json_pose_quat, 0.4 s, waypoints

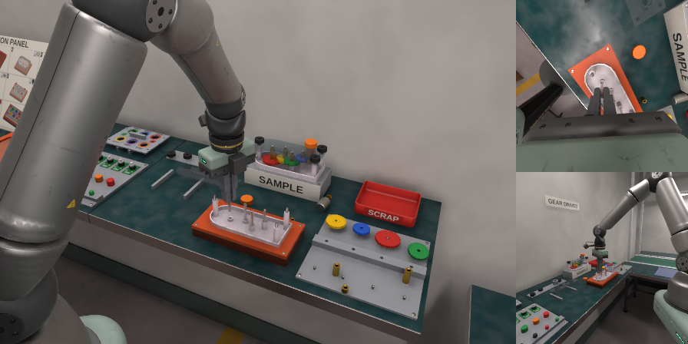R 371 -303 90, 0 0 -100, 50 -87 0, 5. Base. Camera -342 -247 601, 83 -14 -54, -16 -99 0
{"arm": {"position": [0.371, -0.303, 0.090], "rotation": [0.001, -0.966, -0.259, -0.001], "gripper": 0.005}, "base": [0.000, 0.000, 0.000]}

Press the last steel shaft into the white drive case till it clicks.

{"arm": {"position": [0.371, -0.304, 0.076], "rotation": [-0.004, -0.966, -0.260, -0.005], "gripper": 0.000}, "base": [0.000, 0.000, 0.001]}
